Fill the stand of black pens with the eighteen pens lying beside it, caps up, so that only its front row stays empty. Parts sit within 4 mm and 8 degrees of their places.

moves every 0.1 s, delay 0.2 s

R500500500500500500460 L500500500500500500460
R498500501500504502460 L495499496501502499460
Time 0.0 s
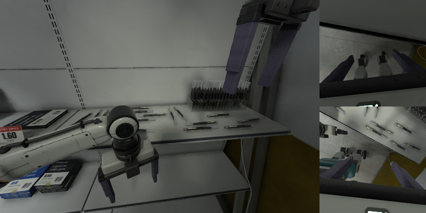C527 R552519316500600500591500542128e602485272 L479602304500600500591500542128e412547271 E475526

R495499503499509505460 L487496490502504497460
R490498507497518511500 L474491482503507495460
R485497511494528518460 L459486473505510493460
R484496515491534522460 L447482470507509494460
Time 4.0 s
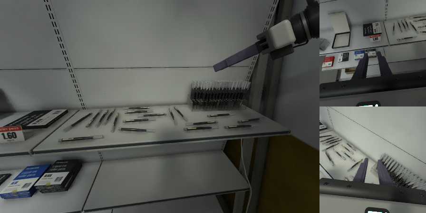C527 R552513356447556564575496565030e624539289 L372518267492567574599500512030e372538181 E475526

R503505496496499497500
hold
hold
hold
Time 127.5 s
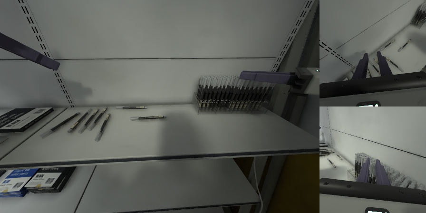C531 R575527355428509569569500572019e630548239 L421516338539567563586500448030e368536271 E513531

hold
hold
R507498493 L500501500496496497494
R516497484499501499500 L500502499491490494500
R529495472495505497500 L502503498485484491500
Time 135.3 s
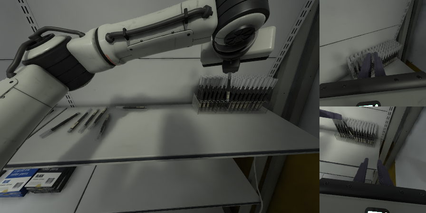C531 R617516293494567574600500509030e634535206 L561522351553544573584479451010e453510310 E513531

L512499503496499511500
L518501506495499516500
L519505505496500516500
L516509503497500513500
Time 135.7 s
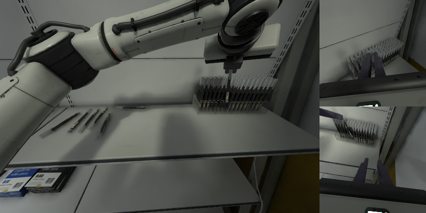C531 R617516293494567574600500509030e634535206 L563522352549551571586485452010e458508307 E513531

L508512501499500507500
L502513500e502501500
L499513500500500500500
L500512500
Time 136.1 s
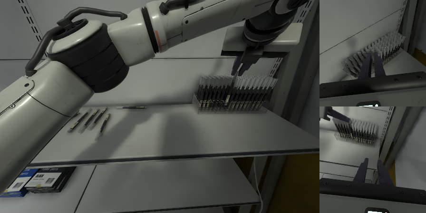C531 R617516293494567574600500509030e634535206 L570525354537563568588499452010e473507300 E513531

L500508500
hold
hold
hold
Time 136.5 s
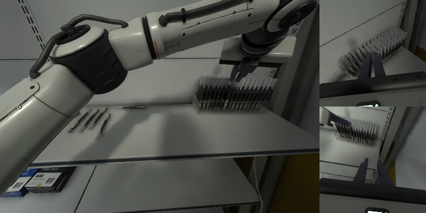C531 R617516293494567574600500509030e634535206 L570530354537563568588499452010e472508301 E513531

L500500500500500500510
L500500500500500500507
hold
hold
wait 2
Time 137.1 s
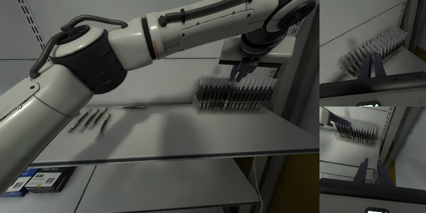C531 R617516293494567574600500509030e634535206 L570530354537563568588499452019e472508302 E513531

hold
hold
hold
hold
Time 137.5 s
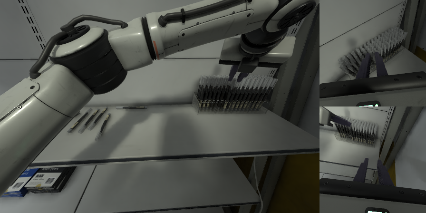C531 R617516293494567574600500509030e634535206 L570530354537563568588499452017e472508302 E513531

hold
L496493493
L490486485500502501500
L477482479502508507500
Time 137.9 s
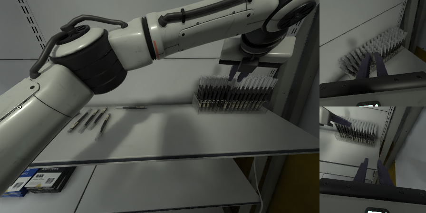C531 R617516293494567574600500509030e634535206 L569530353537563568588499452017e472508302 E513531

L465481477504516514508
L457486480505523520500
L454492484505527523500e457491507
L453497486504529525500
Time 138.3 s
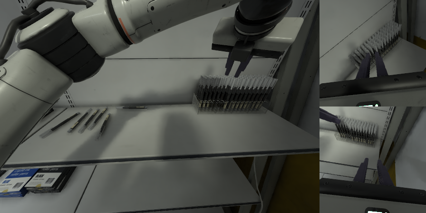C531 R617516293494567574600500509030e634535206 L558522344540565564578514438017e462503303 E513531

L453499487504530526500
L452501487503530526500
L451503488503529526500
L450506488502529526500
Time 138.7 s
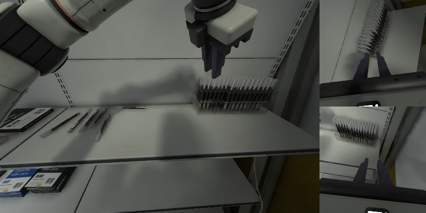C531 R617516293494567574600500509030e634535206 L537521338539576552534541415025e445501306 E513531

L449507487501529526500
L448508487500528525500e476497495
L447510487499528525500e471488487
L445512486498528525500e469485483
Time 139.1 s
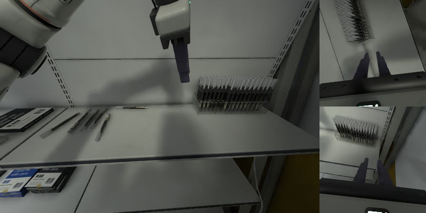C531 R617516293494567574600500509030e634535206 L515523333528587540479546414025e433502306 E513531

L445513485497528523500e468486481
L445516485496527521500e467488479
L444519484495526520500e466491478
L444522483494526517500e464498479
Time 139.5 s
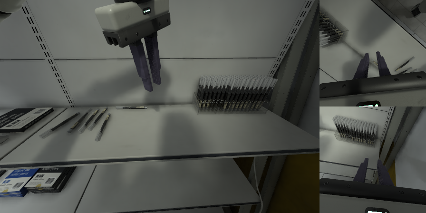C531 R617516293494567574600500509030e634535206 L492529327511595529432528433025e419497300 E513531

L445526482493525514500e462509484
L447531480493524510500e460523489
L451536480492522507500e458532491
L460539482493518503500e462534490
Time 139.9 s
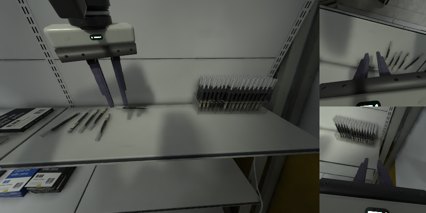C531 R617516293493567574600500509030e634535206 L467539319497598520407505463025e402497291 E513531

L471537485495514500500
L484529491496508500500
L494519496498503500500
L499509499
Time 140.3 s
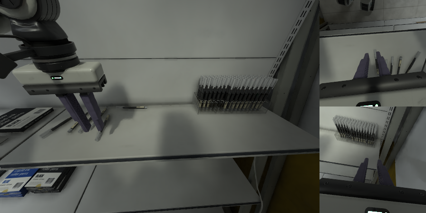C531 R617516293494567574600500509030e634535206 L452556311499599512401500488025e385511286 E513531

hold
hold
L497507499500501500500
L495514497
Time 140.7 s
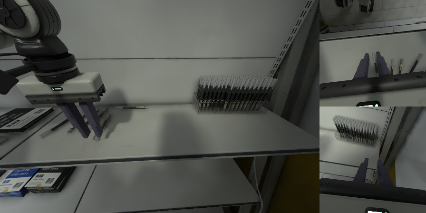C531 R617516293494567574600500509030e634535206 L451559311499599511401500489025e382515285 E513531

L496516498
L499514500
L500510500499500500500
L500506500
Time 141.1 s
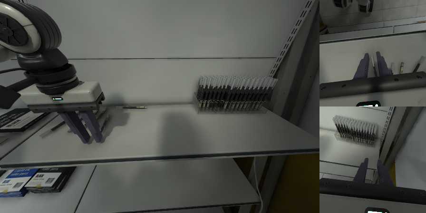C531 R617516293494567574600500509030e634535206 L449565310499599511400500490025e381518285 E513531

L500503500
hold
hold
L500500500500500500476
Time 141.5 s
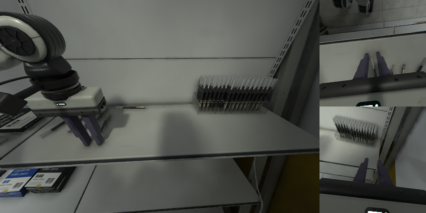C531 R617516293494567574600500509030e634535206 L449567310499599510400500490025e380519285 E513531

hold
hold
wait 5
L501491501502500499500
L503481502505499497500
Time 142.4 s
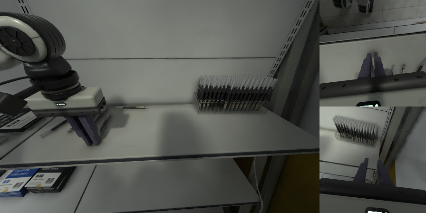C531 R617516293494567574600500509030e634535206 L449567310499599510400500490010e380519285 E513531

L516473508513496489500e494495489
L531468514521493481500e490497485
L545466517521493477500e497496493
L556466518516494475500e504493502
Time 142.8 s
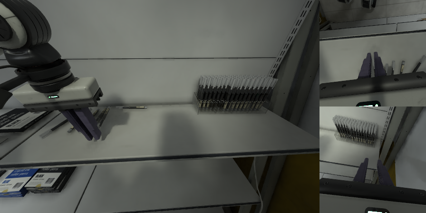C531 R617516293494567574600500509030e634535206 L452560312506598520401509488010e379518282 E513531

L563468518510495474500e511490509
L566470517506496474500e515488513
L566472516502496474500e519487515
L566473514499495474500
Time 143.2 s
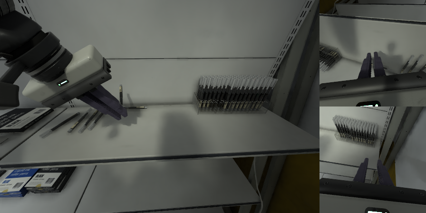C531 R617516293494567574600500509030e634535206 L475545319535582545412546484010e381514283 E513531

L566474513496494474500
L566475513494493473500
L565476512492492473500e532491520
L563477511490491472500e534491519
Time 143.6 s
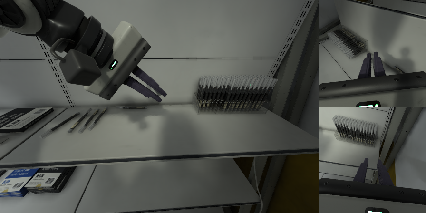C531 R617516293494567574600500509030e634535206 L504533326559565548437574477010e391508291 E513531

L560479510487489472500e537493519
L557481510485488471500
L552483511483485471500
L547485512481483470500
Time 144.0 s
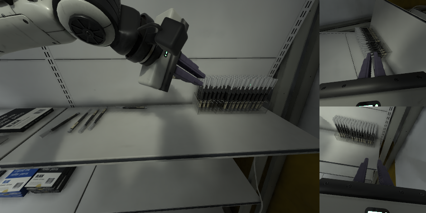C531 R617516293494567574600500509030e634535206 L532523330575545549475587458010e407504299 E513531

L540488512480481470500
L534491514478478470500
L527494515477476471500
L520498516477474472500e553509504
